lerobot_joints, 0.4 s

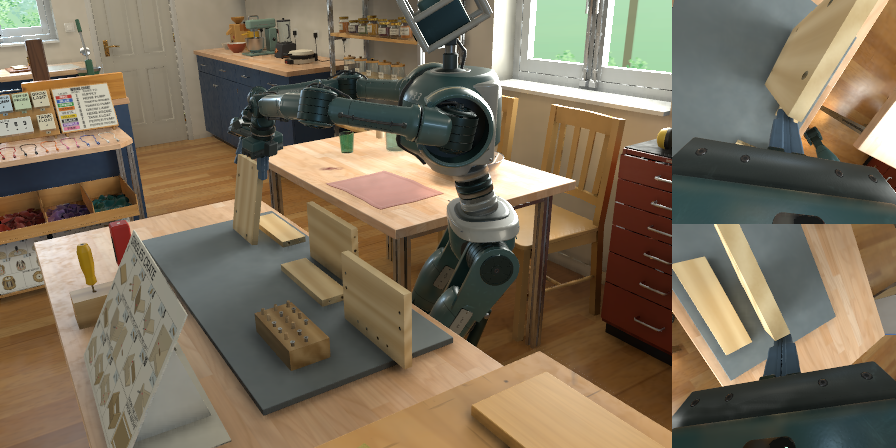R joints 90 43 -91 64 -68 62 -96, 642 -236 230, 30 47 -83, 85 25 45, 0. L joints 102 1 -105 64 -73 69 19, 544 -72 229, 12 -18 -98, -67 -74 5, 0. Torso joints 414. Base. Camera 256 1607 737, 5 -93 -37, -100 -3 -5
{"right_j1.pos": 89.9, "right_j2.pos": 42.6, "right_j3.pos": -91.1, "right_j4.pos": 64.0, "right_j5.pos": -67.9, "right_j6.pos": 62.0, "right_j7.pos": -95.9, "right_grip.pos": 0, "left_j1.pos": 102.1, "left_j2.pos": 1.0, "left_j3.pos": -105.4, "left_j4.pos": 64.4, "left_j5.pos": -73.5, "left_j6.pos": 69.3, "left_j7.pos": 18.6, "left_grip.pos": 0, "t1.pos": 413.7, "forward.pos": 0.0, "left.pos": 0.0, "turn_left.pos": 0.0}

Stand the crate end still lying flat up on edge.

{"right_j1.pos": 90.2, "right_j2.pos": 29.5, "right_j3.pos": -88.9, "right_j4.pos": 47.2, "right_j5.pos": -65.1, "right_j6.pos": 66.1, "right_j7.pos": -100.4, "right_grip.pos": 5, "left_j1.pos": 100.7, "left_j2.pos": 1.0, "left_j3.pos": -103.3, "left_j4.pos": 53.4, "left_j5.pos": -72.2, "left_j6.pos": 70.9, "left_j7.pos": 8.0, "left_grip.pos": 0, "t1.pos": 413.8, "forward.pos": 0.0, "left.pos": 0.0, "turn_left.pos": 0.0}
